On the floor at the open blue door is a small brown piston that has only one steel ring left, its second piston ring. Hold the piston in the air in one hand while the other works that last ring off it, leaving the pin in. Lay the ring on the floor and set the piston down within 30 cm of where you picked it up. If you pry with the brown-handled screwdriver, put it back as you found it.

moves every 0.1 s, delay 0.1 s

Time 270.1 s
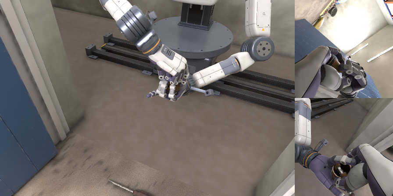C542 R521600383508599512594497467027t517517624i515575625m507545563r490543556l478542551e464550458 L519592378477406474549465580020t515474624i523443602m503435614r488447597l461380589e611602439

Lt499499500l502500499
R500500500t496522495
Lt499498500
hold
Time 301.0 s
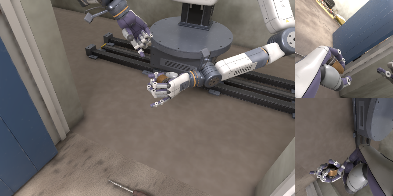C542 R496590409543560433533559574000t521544580i518548625m506544575r490540567l478538560e434563492 L502610399407506535535497594014t515473624i522448599m503439615r488449595l463380588e631591430

R510505494492488512500 L496501503495501494500
R510504494492488512500 L498501502497501495500
R510505495491489512500
R511505495491489512500 L500500500499500499500
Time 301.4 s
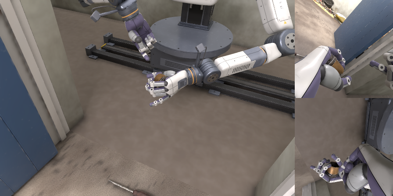C542 R500592407545559433509571570000t521544580i518548625m506544575r490540567l478538560e436562488 L501611400408516536536500593014t515473624i522448599m503439615r488449595l463380588e630593433

R510505495492489512500 L500500500
R510505494492489511500
R512507492493490510500
R514510488494491509500
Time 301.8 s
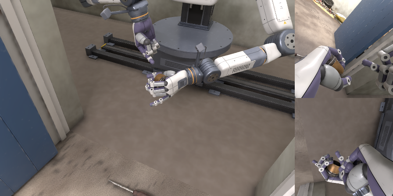C542 R505594404546559433486579560000t521544580i518548625m506544575r490540567l478538560e439560484 L501611400408517535536500593014t515473624i522448599m503439615r488449595l463380588e630593433

R515513486496495505500
R515514485498498502500
R511511488
R508507491
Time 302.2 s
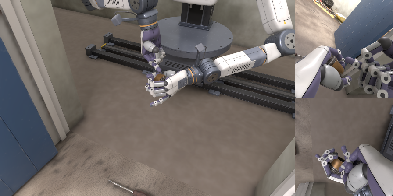C542 R511599399547558433477581555000t521544580i518548625m506544575r490540567l478538560e444561478 L501611400408517535536500593014t515473624i522448599m503439615r488449595l463380588e630593433

R504504496
hold
hold
hold
R500498499501500501500
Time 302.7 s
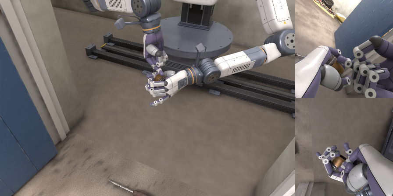C542 R513601397546558433477581555000t521544580i518548625m506544575r490540567l478538560e446562476 L501611400408517535536500593014t515473624i522448599m503439615r488449595l463380588e630593433

R500497498502500503500
R500497497502500504500
R500498498502500504500
R501500498
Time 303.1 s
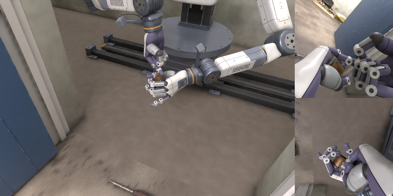C542 R512600396544562435474578557000t521544580i518548625m506544575r490540567l478538560e447561474 L501611400408517535536500593014t515473624i522448599m503439615r488449595l463380588e630593433

R501502499
R501503500
R500503501
hold
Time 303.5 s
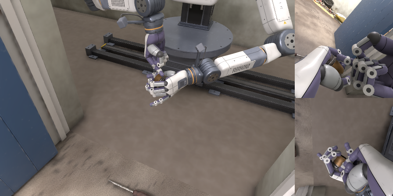C542 R513601396543563435473578557000t521544580i518548625m506544575r490540567l478538560e448560473 L501611400408517535536500593014t515473624i522448599m503439615r488449595l463380588e630593433

R500501500
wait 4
R501500499
hold
hold
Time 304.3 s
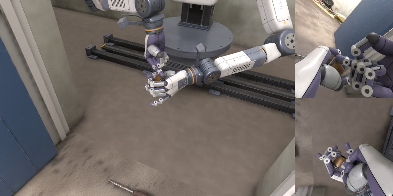C542 R513601396543563435473578557000t521544580i518548625m506544575r490540567l478538560e448561473 L501611400408517535536500593014t515473624i522448599m503439615r488449595l463380588e630593433

hold
R500501500
R500502500
R501503500
R501503500
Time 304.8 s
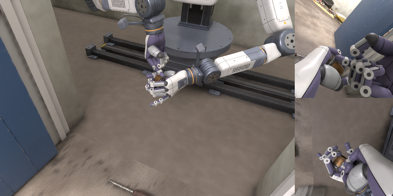C542 R513602396543563435473578557000t521544580i518547624m506544575r490540567l478538560e448561473 L501611400408517535536500593014t515473624i522448599m503439615r488449595l463380588e630593433

Ri499501500
hold
Ri499503501
Ri499503501
hold
R501501499i499504501
R501501498
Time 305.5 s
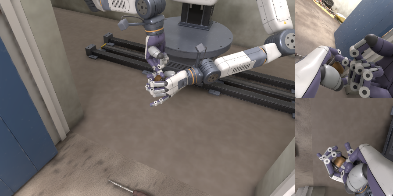C542 R513602396543563435473578557000t521544580i518546624m506544575r490540567l478538560e449561473 L501611400408516535536500593014t515473624i522448599m503439615r488449595l463380588e630593433

R502501497
R502501497i499505502
R502501497i499506502
Ri499505502 Lt500502501
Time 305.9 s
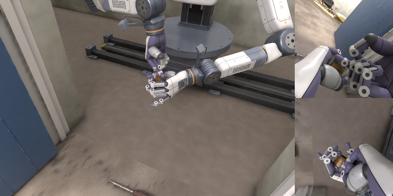C542 R513602395543563435473578557000t521544580i517547624m506544575r490540567l478538560e449561472 L501611400408516535536500593014t515472624i522448599m503439615r488449595l463380588e631593432

Ri499504501 Lt500504501
Lt500504501
Ri499502501 Lt500499500
Ri499505502 Lt499494500
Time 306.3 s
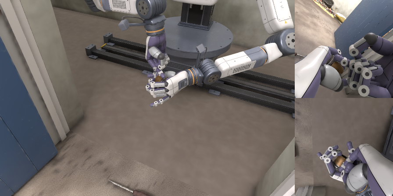C542 R514602395543563435473578557000t521544580i517548624m506544575r490540567l478538560e449561472 L501611400408516536536500593020t516478625i522448599m503439615r488449595l463380588e631592432

R502501497i499504501 Lt499490499
R504501494i499504501
R505501492i499502501
R506501492 Lt499497499
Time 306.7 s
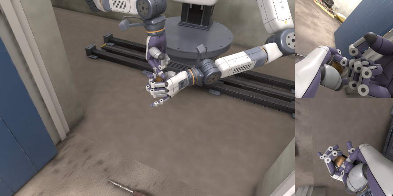C542 R514602394543563435473577557000t521544580i517549625m506544575r490540567l478538560e450561472 L501611400408516535536500593016t516475625i522448599m503439615r488449595l463380588e631592432

Ri499501500 Lt498497499
Lt497497499
Lt496497499
Lt496496499
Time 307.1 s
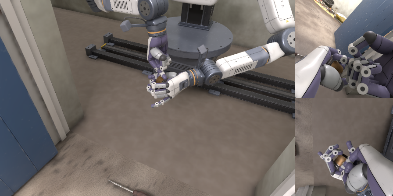C542 R515602393543563436473577558000t521544580i517548625m506544575r490540567l478538560e451561471 L502611399408515536536499593015t515474624i522448599m503439615r488449595l463380588e631591431

Ri499502501
R503501494
R505501492498500499500
R506501490497501498500
R507501489497501498500
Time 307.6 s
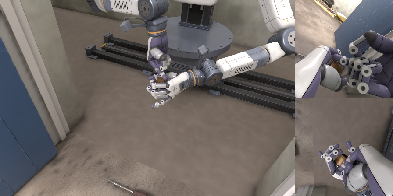C542 R515602393543563435473577557000t521544580i517551626m506544575r490540567l478538560e451561470 L502612399408515536536499593015t513473624i522448599m503439615r488449595l463380588e632590430

R507502489i500499500
R506502491498500499500
Ri500496499
Ri501495498
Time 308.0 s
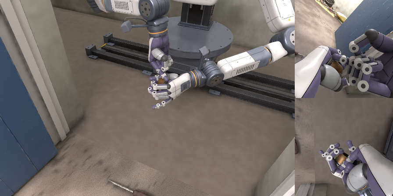C542 R516602391544562434474578557000t521544580i516554626m506544575r490540567l478538560e452561470 L503612398408515536536498593014t513473624i522448598m503439615r488449595l463380588e632589429

Ri501494498
hold
R506502491497500498500i501492498
R508502489496501498500i501492498
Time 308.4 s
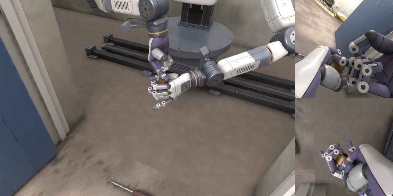C542 R516602392544562434474578556000t521544580i516554626m506544575r490540567l478538560e452561470 L503612398408515536536498593014t513473624i522448598m503439615r488449595l463380588e632588428

R509502488496501497500
R510502488496501497500i502490497
Ri502489496
R508501490
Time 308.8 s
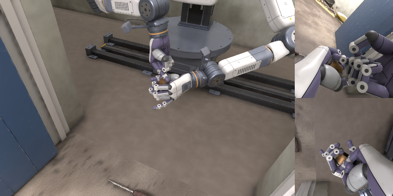C542 R517602390544559433476580555000t521544580i516554626m506544575r490540567l478538560e452562470 L504612397408514536536498593014t513473624i522448598m503439615r488449595l463380588e633587427

Ri502487496
Ri502489496
Ri502488496
R508501489497500498500i502487496
R510501487496500498500i502486495
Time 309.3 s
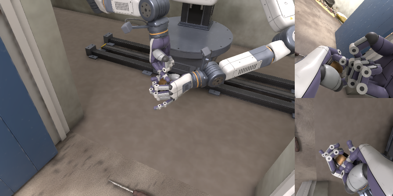C542 R517602390544559432477580555000t521544580i516552626m506544575r490540567l478538560e452562470 L504611397408514536536498593014t513473624i522448598m503439615r488449595l463380588e633587427

R511501486495500497500i503484494
R512501485495501497500
R511501485
Lt502501501
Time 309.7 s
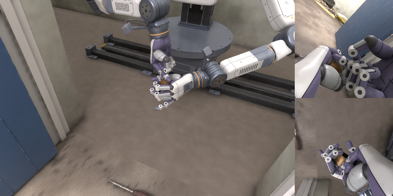C542 R518602389545557431478582553000t521544580i518548625m506544575r490540567l478538560e452562470 L505610395407514535536498593014t513473624i522448598m503439615r488449595l463380588e633586426

Ri501489495 Lt505502502
R508502490 Lt507502502
Lt508499501
Ri502490496 Lt506495500
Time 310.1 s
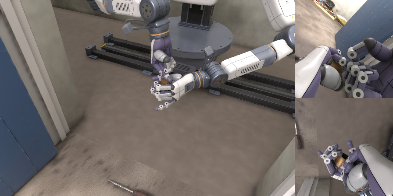C542 R518601388545556430478582553000t521544580i518545624m507543574r490540567l478538560e453562470 L505609394407513535535500594018t515477625i522448598m503439615r488449595l463380588e633586426

R510501487i502491496 Lt503492498
R512501485
R513501484
R512502485
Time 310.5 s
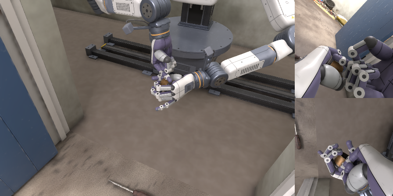C542 R519601388545556431478582553000t521544580i519546624m506543574r490540567l478538560e453562469 L506609393407513534534500594015t518473624i522448599m503439615r488449594l463380588e633585426

R510504487i500493497
R509505488
R509505489497500498500i499495498m500502502
Ri500493497m500503503
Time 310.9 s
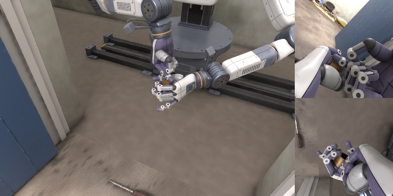C542 R520600387545556431478582553000t521544580i519544623m506542573r490540567l478538560e454562468 L506608391406512533534501594014t517473624i522448599m503439615r488449594l463380588e634585425

Ri500494497
R509504492i500494498
R505504497
R503504500i500494498m499502502
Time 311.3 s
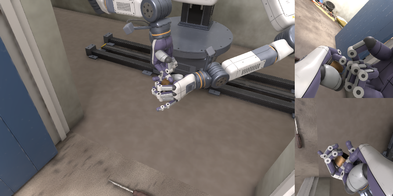C542 R519601387545556431478582553000t521544580i517546624m506543574r490540567l478538560e454562469 L506608392407512534534501594013t518472624i522448599m503439615r488449594l463380588e634585426

R501504502i500494498
R500502502
R499501502i501490497
R499500503
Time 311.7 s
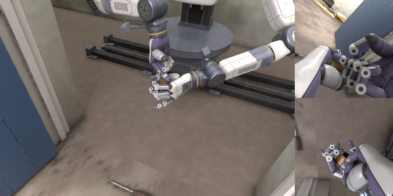C542 R517602391545556430478583552000t521544580i517551625m506545576r490540567l478538560e450563472 L504611397408514536537499593014t520472624i522448599m503439615r488450594l463380588e633587427

R498501505
R496496507m501500500
R494490508 Lt491502501
R492484509 Lt487502501
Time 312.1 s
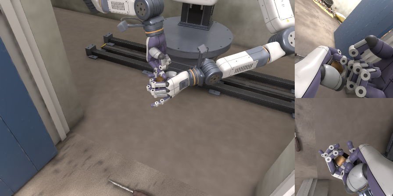C542 R515601394546555430479583551000t521544580i518545624m506544575r490540567l478538560e447563475 L502611400408516536537500593014t520473624i522448599m503439615r488450594l463380588e631591430

R490482510i499503501m500499499 Lt484501500
R490482511i499504502 Lt488496498
R490482511 Lt495490498
R492486508 Lt505484497
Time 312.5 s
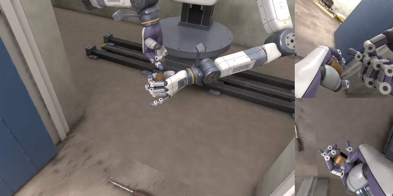C542 R511594398546554429479584550000t521544580i518545624m506544575r490540567l478538560e443561478 L501611400408516535536500593021t507480625i522449599m503439615r488449595l463380588e630593433

R496492504
hold
R500500500
hold
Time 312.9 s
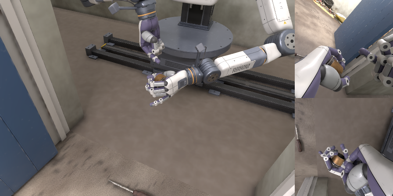C542 R509591400546554429479584550000t521544580i517547624m506544574r490540567l478538560e441559480 L501611400408517535536500593012t512470623i522448599m503439615r488449595l463380588e630593433

Lt505505502l502504505
Lt508508503l504504505
Lt509509503l504504505
Lt505503502l502510508
Lt499495501m500502500l496515510
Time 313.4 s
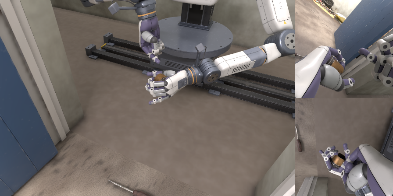C542 R509591400546554429479584550000t521544580i517547624m506544574r490540567l478538560e441559480 L501611400408517535536500593023t521482626i522448599m503439615r488450594l467384593e630593433

Lt492485498m500504501l495516510
Lt488477494r500502497l496517508
Lt488475491l497517506
Lt491477489l500517505
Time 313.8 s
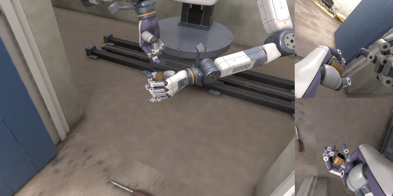C542 R509591400546554429479584550000t521544580i517547624m506544574r490540567l478538560e441559480 L501611400408517535536500593012t513472624i522448599m503441616r488449594l462406606e630593433

Lt495484492r500504496l503516503
Lt500495499l506515502
Lt506509507l506515500
Lt512512508l506514499
